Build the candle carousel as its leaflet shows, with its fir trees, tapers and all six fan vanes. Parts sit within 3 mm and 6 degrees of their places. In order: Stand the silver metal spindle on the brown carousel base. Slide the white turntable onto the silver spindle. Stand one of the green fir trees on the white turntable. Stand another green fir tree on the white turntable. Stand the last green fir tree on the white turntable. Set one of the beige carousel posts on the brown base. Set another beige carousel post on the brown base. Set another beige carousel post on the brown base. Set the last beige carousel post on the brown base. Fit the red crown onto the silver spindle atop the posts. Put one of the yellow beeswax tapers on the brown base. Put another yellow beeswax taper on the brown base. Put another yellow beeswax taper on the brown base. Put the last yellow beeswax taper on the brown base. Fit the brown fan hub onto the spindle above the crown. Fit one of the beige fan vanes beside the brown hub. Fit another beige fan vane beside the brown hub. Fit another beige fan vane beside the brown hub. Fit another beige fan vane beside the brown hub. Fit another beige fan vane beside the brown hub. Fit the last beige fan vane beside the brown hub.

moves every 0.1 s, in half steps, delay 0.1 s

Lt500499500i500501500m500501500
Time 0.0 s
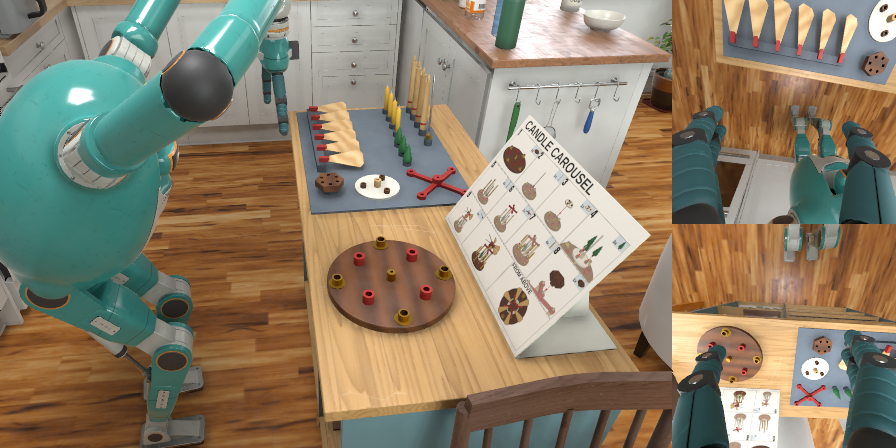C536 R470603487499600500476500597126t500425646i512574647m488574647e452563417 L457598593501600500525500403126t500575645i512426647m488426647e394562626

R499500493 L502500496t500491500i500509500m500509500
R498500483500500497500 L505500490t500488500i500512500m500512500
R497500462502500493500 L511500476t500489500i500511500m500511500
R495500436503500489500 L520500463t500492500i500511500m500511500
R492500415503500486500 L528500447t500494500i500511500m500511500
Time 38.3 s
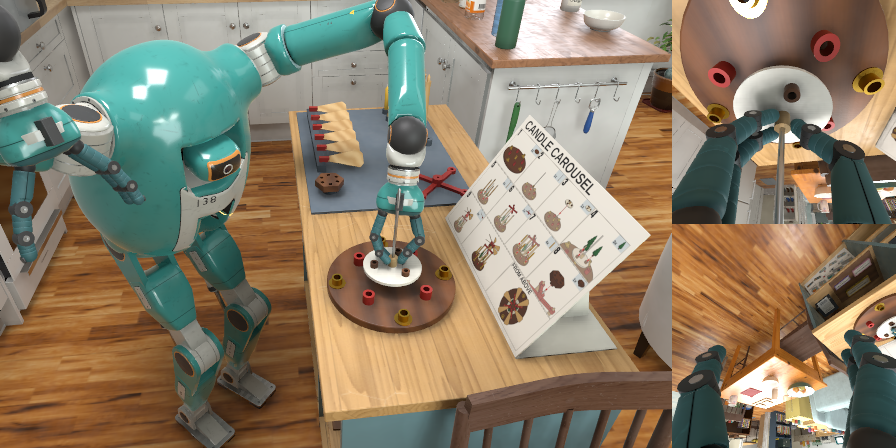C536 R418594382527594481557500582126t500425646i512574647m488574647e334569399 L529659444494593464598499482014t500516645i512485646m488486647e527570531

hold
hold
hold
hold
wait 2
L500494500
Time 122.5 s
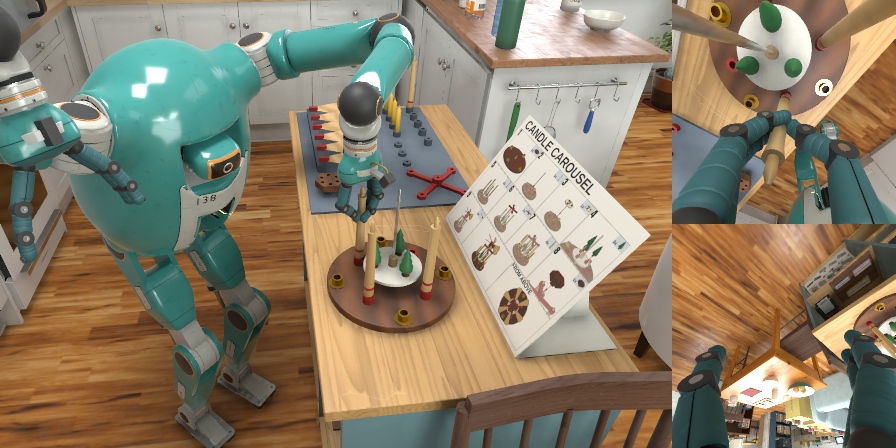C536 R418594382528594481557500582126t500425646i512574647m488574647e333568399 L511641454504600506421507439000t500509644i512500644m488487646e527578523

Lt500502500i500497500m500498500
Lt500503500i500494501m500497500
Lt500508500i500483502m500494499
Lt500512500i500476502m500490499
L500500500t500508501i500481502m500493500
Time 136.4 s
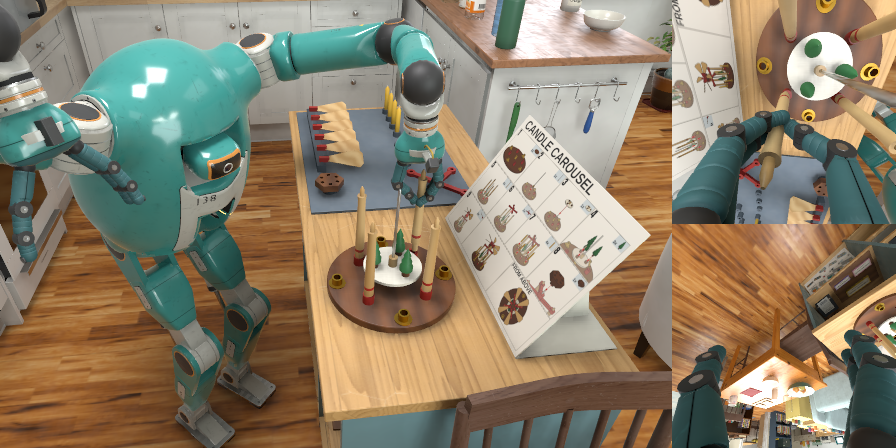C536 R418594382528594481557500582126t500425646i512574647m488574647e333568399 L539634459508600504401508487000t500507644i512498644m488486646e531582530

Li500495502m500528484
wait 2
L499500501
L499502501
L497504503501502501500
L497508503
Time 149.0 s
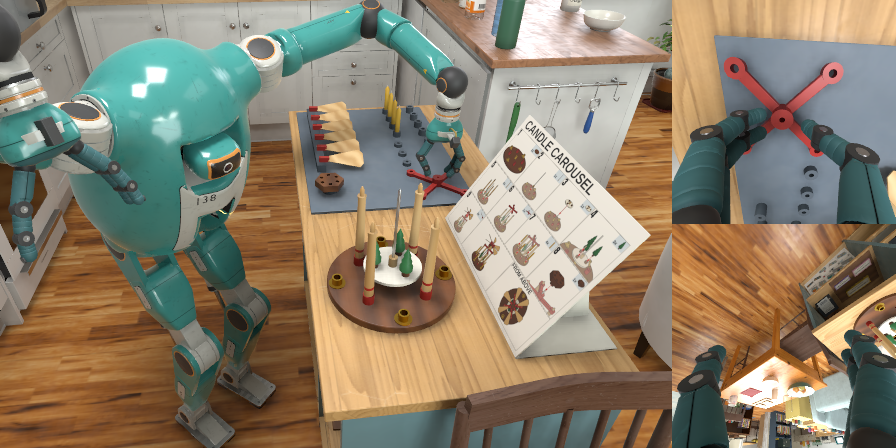C536 R418594382527594481557500582126t500425646i512574647m488574647e333568399 L565667538500600500401500487038t500528645i512473647m488473647e520587593

L501518499
L500510500
hold
L500502500
Lt500496500i500505500m500505500
L500500500i500506500
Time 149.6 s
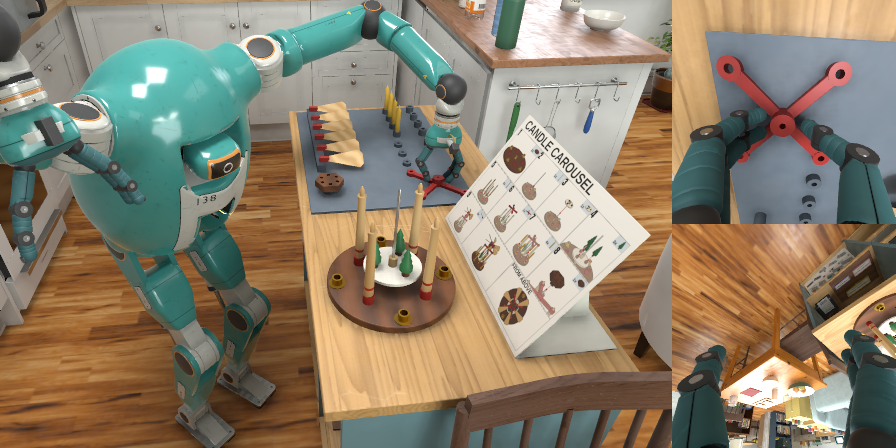C536 R418594382528594481557500582126t500425646i512574647m488574647e333568399 L565669538500600500401500487038t500528645i512473647m488473647e520588592

Lt500495500i500506500m500506500
Lt500496501i500506500m500506500
Lt500496501i500506500m500506500
Lt500495500i500506500m500506500
Lt500494500i500506500m500506500
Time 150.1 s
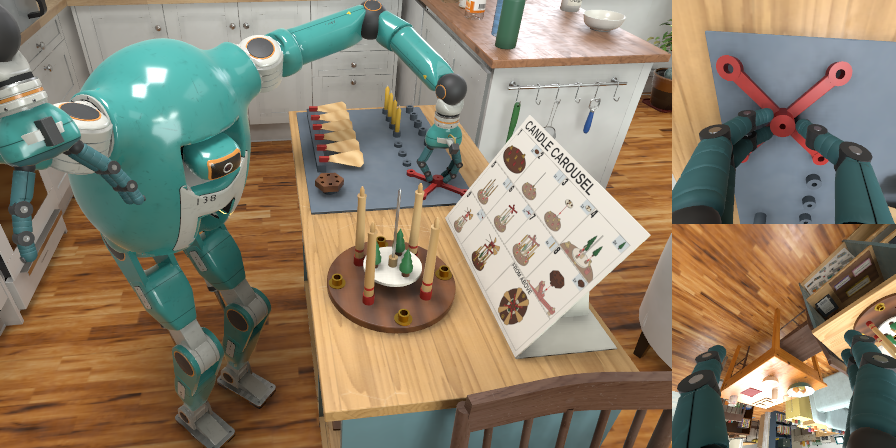C536 R418594382528594481557500582126t500425646i512574647m488574647e333568399 L565669538500600500401500487021t500521646i512483648m488482647e520588592

Lt500496499i500503499m500502499
Lt500493497i500505498m500504498
Lt500490496i500507497m500507497
Lt500490496i500508497
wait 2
L500494500
L500488500
L500476497
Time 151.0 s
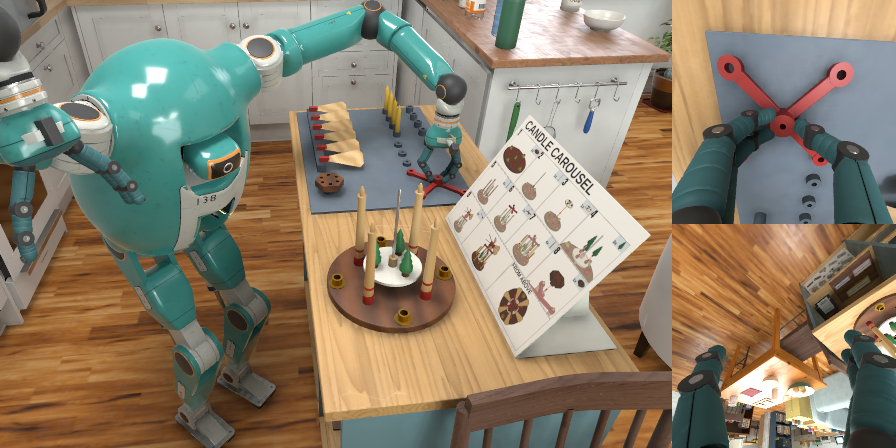C536 R418594382528594481557500582126t500425646i512574647m488574647e333568399 L565668538500600500401500487019t500519646i512483647m488483647e520587592

L497464494
L491446481
L483434467
L474426448
L466424431
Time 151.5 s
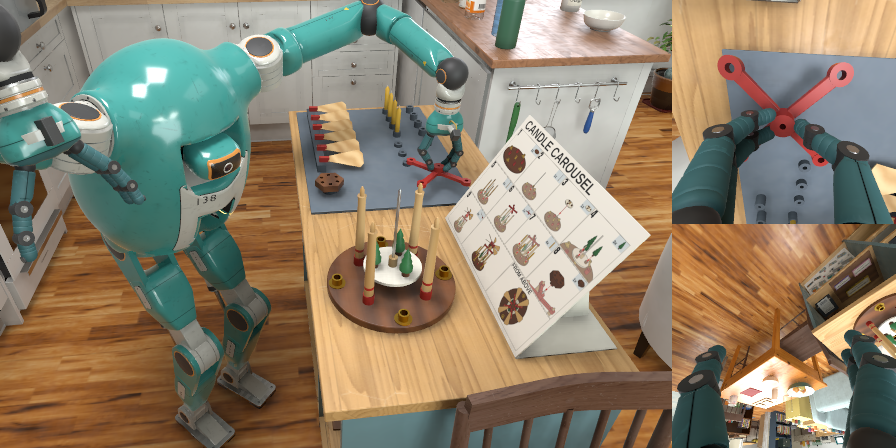C536 R418594382528594481557500582126t500425646i512574647m488574647e333568399 L563655533500600500401500487019t500519646i512483647m488483647e520584592

L462424418
L460426412
L458430408e526486437
L457434406e528484430
L457436404e529482422
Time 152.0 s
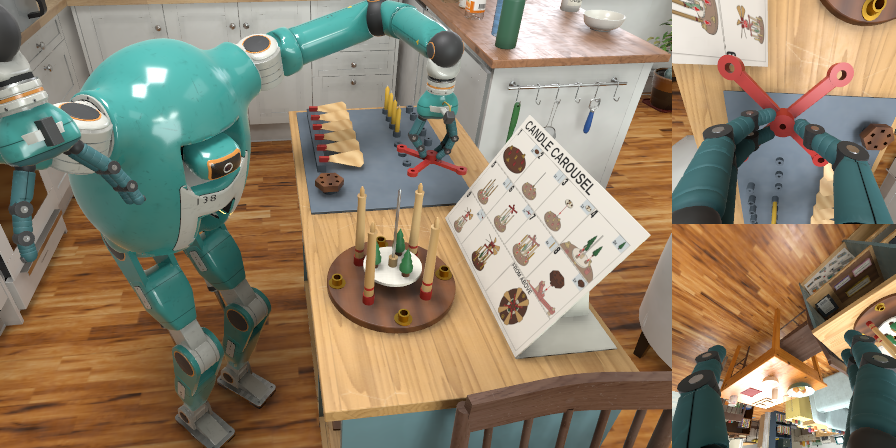C536 R418594382527594481557500582126t500425646i512574647m488574647e333568399 L551633507500600500401500487019t500519646i512483647m488483647e526581577

L457438404e523482416
L457440404500498500500e519480409
L457442401e512476404
L457444398
L457446398
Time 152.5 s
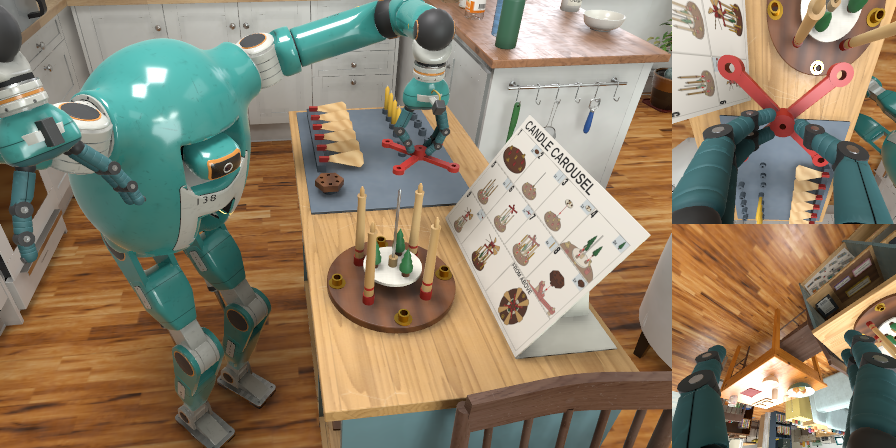C536 R418594382527594481557500582126t500425646i512574647m488574647e333568399 L540619483500600500401500486019t500519646i512483647m488483647e531575552

L459454396
L460460395
L464472402
L469486417
L480500440
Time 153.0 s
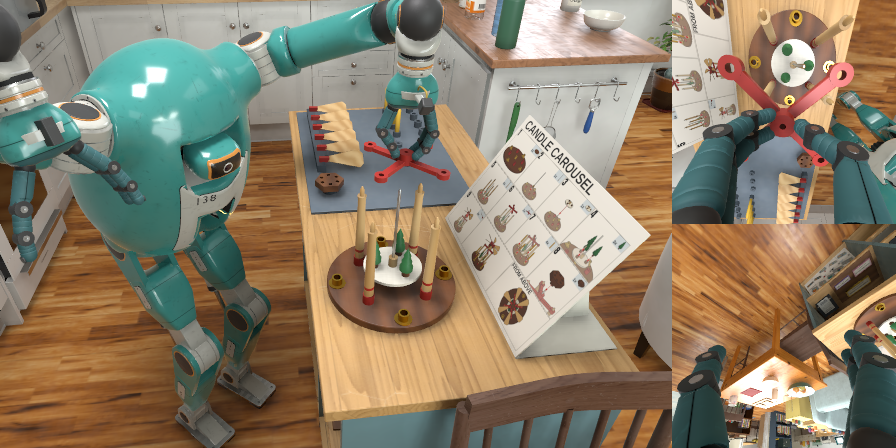C536 R418594382527594481557500582126t500425646i512574647m488574647e333568399 L529608454500600500401500486019t500519646i512483647m488483647e526571525

L487508460
L495508480
L497506494
L500504500
L501502501
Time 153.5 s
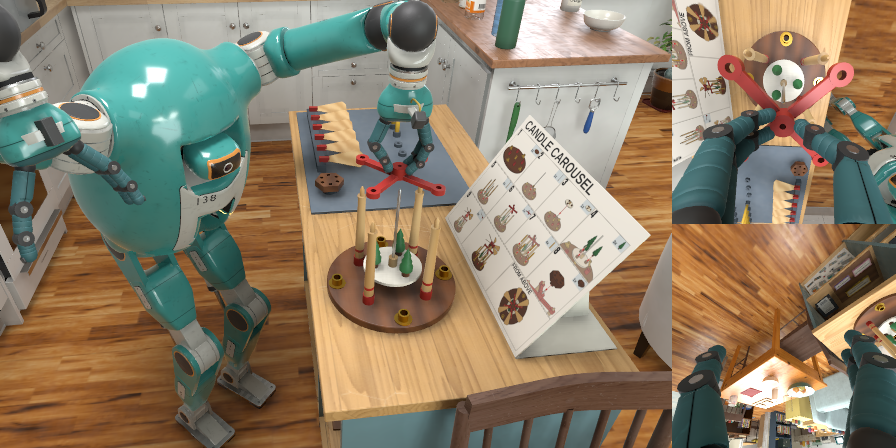C536 R418594382527594481557500582126t500425646i512574647m488574647e333568399 L527610448500600500401500486019t500519646i512483647m488483647e524571520

hold
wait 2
L500500500
L500502497
L500504494
L502506493500500497500
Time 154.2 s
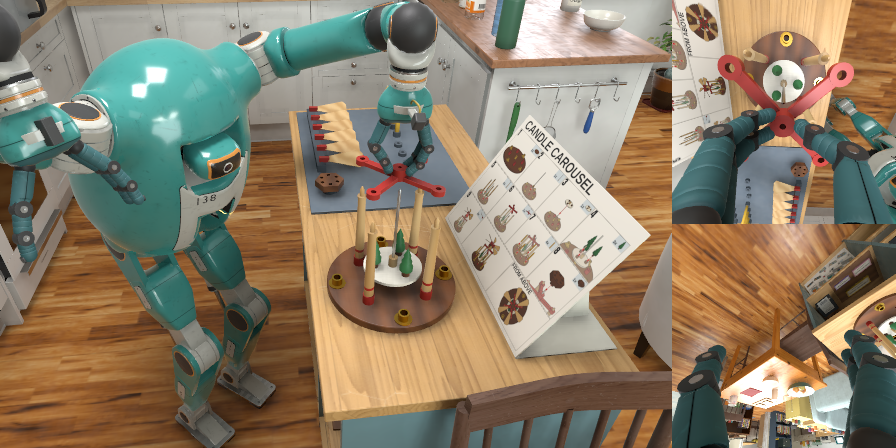C536 R418594382528594481557500582126t500425646i512574647m488574647e333568399 L527610448500600500401500486019t500519646i512483647m488483647e524572519

L500506492
L500506492
L500506492
L500506492499498499500
L502506493
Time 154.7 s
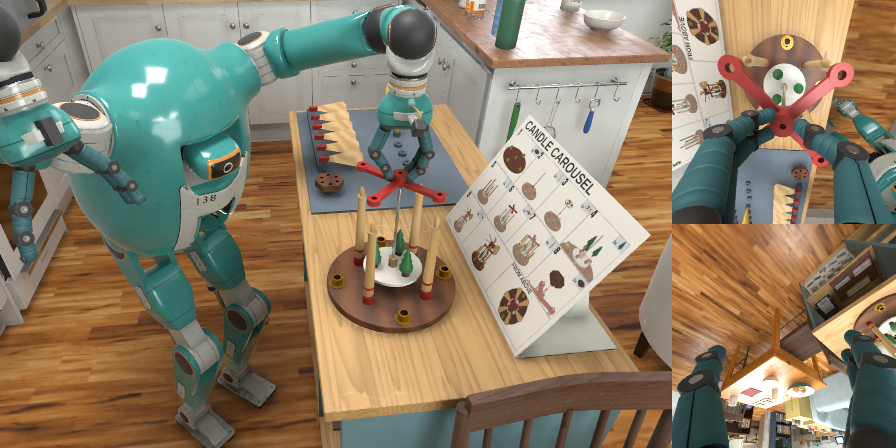C536 R418594382528594481557500582126t500425646i512574647m488574647e333568399 L528612445502600499401501485019t500519646i512483647m488483647e524572518

L502508496
L500508497501500499500
L500510497e497494500
L500510500e500496503
L500510500
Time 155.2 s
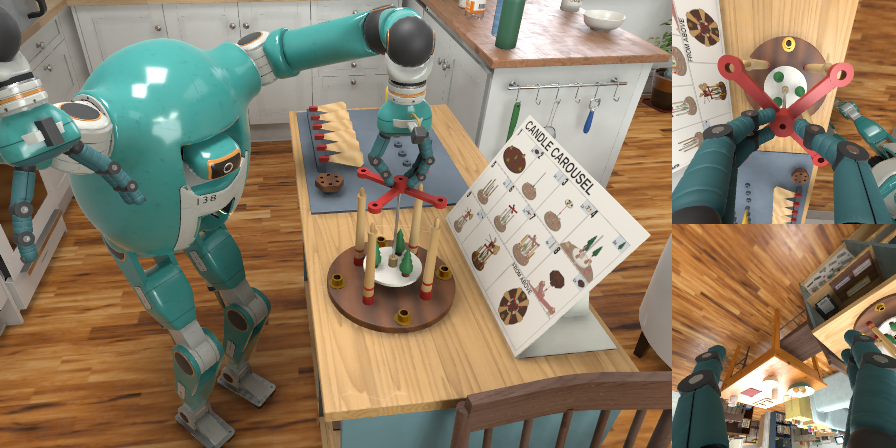C536 R418594382527594481557500582126t500425646i512574647m488574647e333568399 L528614444503600500401502485019t500519646i512483647m488483647e524572517

L500510500
L499510499
L500510497
L499510496
L499510496
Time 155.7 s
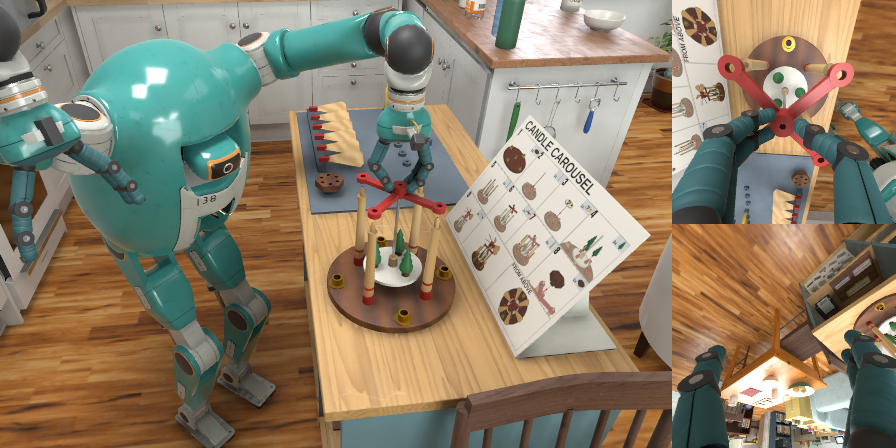C536 R418594382528594481557500582126t500425646i512574647m488574647e333569399 L528617444502600500401502485019t500519646i512483647m488483647e524574517

L497510497
L499510499
L500510500
L500510500
L500510500t500492497m500508497
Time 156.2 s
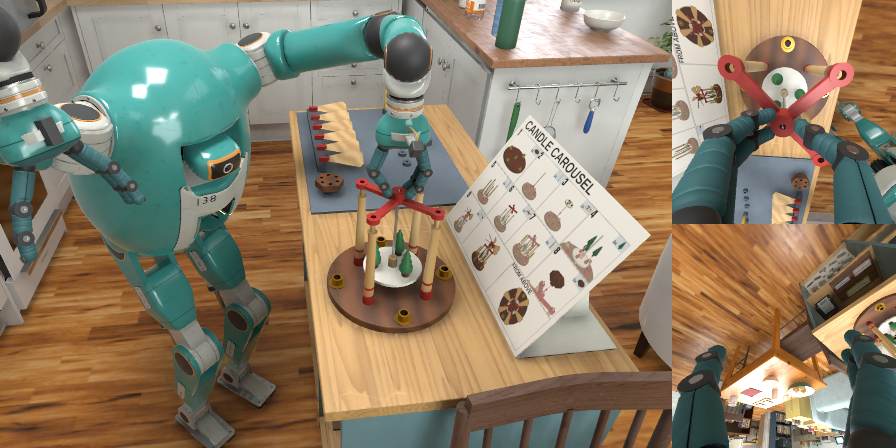C536 R418594382528594481557500582126t500425646i512574647m488574647e333569399 L527620444502600500401502485019t500519646i512483647m488483647e524575517

L500510500
L500510500
L500510500
L500510500
L500510500
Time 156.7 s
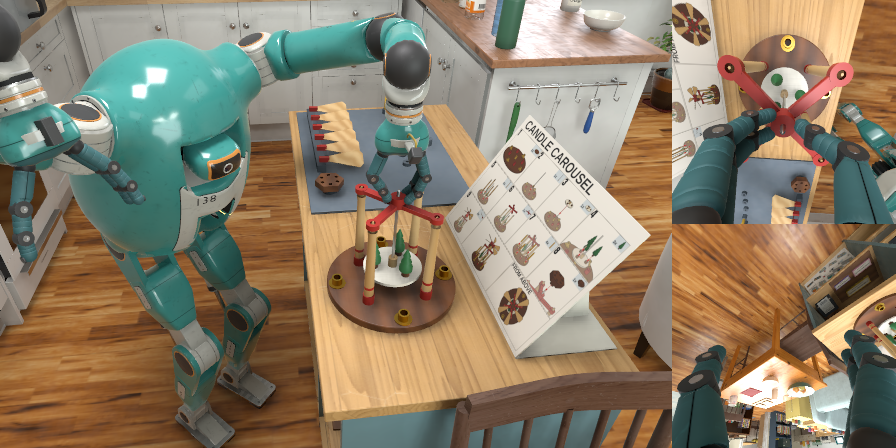C536 R418594382528594481557500582126t500425646i512574647m488574647e333569399 L527623443503600500401502485019t500520646i512484647m488483646e525576517

L500510500
L500510500
L500508500
hold
hold
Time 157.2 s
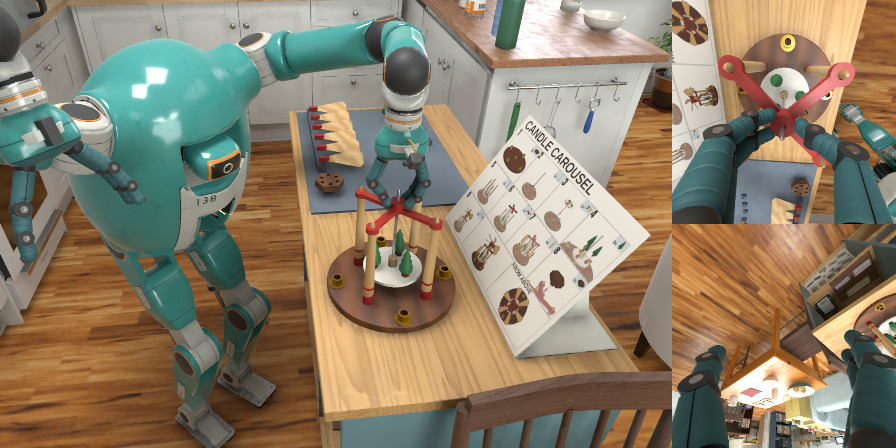C536 R418594382528594481557500582126t500425646i512574647m488574647e333569399 L527624443502600500401502485021t500521646i512483647m488483647e525577517

Lt500496499i500504499m500503499
Lt500500501i500501500m500501500
Lt500501500i500498500m500499500
Lt500502500i500497500m500497500
L500502500t500503499i500496500m500496500
Lt500504500i500493500m500495500
Lt500502500
Li500494500
hold
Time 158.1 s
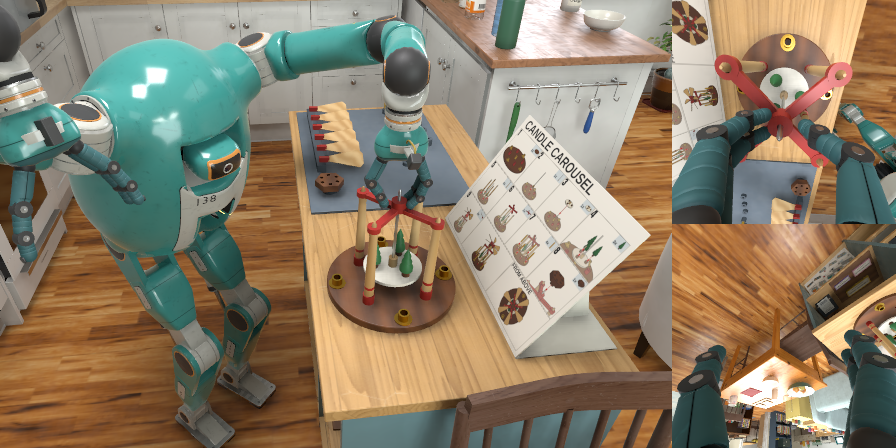C536 R418594382528594481557500582126t500425646i512574647m488574647e333569399 L527625443503600500401503485031t500525646i512476647m488477647e525577517

Lm500499500
hold
hold
L500494500
L501486501i500501500
L501472504i500502500
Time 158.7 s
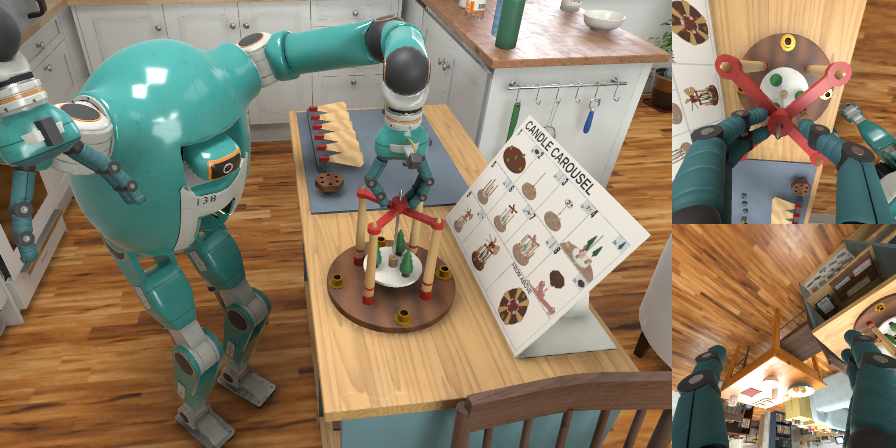C536 R418594382528594481557500582126t500425646i512574647m488574647e333569399 L527623444503600500401502485032t500525646i512474647m488476647e525577517

L501462510500498500500t500497500i500504500m500503500
L503458530500496500500t500496499i500502500m500502500
L506462554501492501500t500493498i500504499m500505499
L509474584503488503500t500498500i500501500m500501500
L511488607504484502500t500497499i500503499m500503499
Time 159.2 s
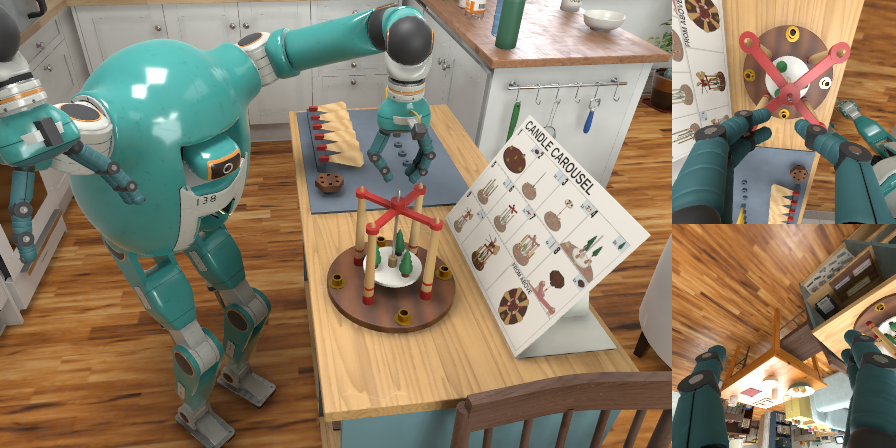C536 R418594382528594481557500582126t500425646i512574647m488574647e333569399 L529614455502600501402502479023t500519645i512478646m488480646e527572527

L510500619504484502500t500503501i500501501m500500501
L511508624504486502500i500501500e511500618
L511514626503486503500e501502622
L511516626503486503500t500501500e491506623
L512516625503486503500e481508621
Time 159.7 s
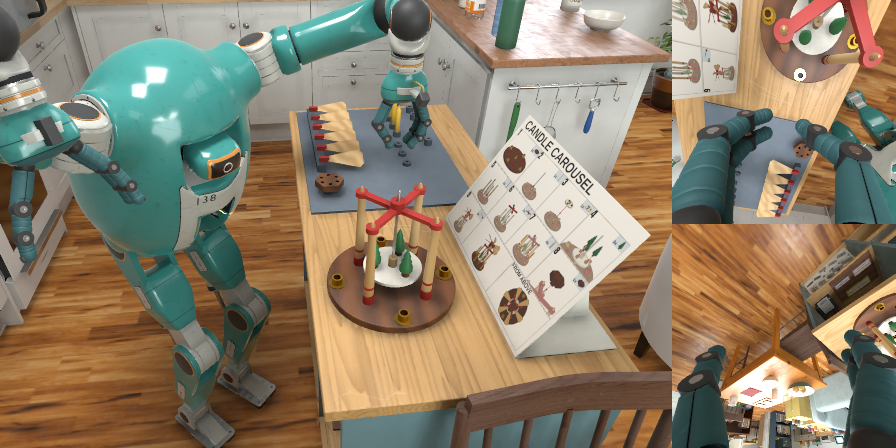C536 R418594382528594481557500582126t500425646i512574647m488574647e333568399 L532617492500600503406501465025t500522646i512480646m488480647e529573560

L514516624504486502500e471508616
L511516624504486502500e462508612
L511518624504486502500e451504608
L511518624503486503500
L511516624503486503500
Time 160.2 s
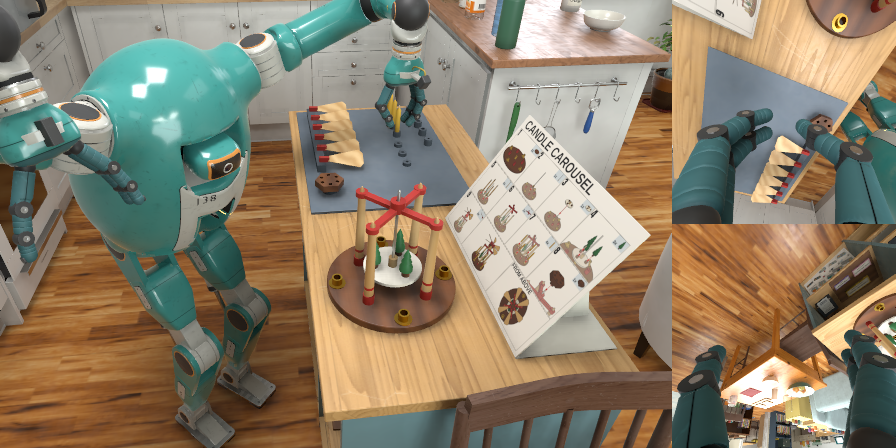C536 R418594382528594481557500582126t500425646i512574647m488574647e333568399 L534621523499600505411501454025t500522645i512480646m488480647e517575591

L512518625503486503500
L514518624504486502500
L512518625504486502500
L511518624504488502500
L511518624503488503500e424506551
